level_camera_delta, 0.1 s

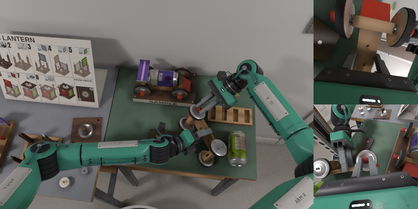R 123 912 404, -74 58 -34, -42 1 91, 16. L 138 984 325, 82 42 39, 38 -91 18, 51. Camera 1046, -4 91 42, 100 4 0

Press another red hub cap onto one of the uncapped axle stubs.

R496509498500499499484 L500500500501500500490
